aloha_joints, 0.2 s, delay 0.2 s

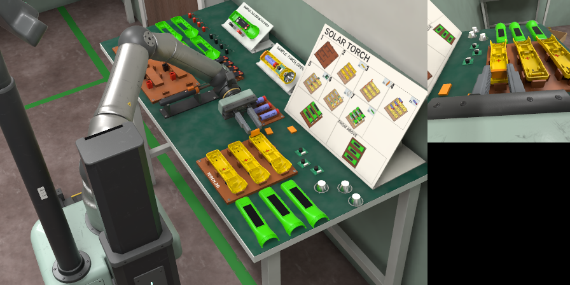R joints 32 70 -31 80 -28 85 -43, 198 -472 59, -97 -1 -26, -1 100 0, 27. Torso joints 493. Camera -1019 140 1206, 70 -28 -66, -44 -90 -9
[0.557, 1.226, -0.548, 1.389, -0.484, 1.484, -0.744, 0.25, 0.493]

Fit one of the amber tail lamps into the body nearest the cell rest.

[0.561, 1.248, -0.541, 1.375, -0.478, 1.481, -0.735, 0.22, 0.493]
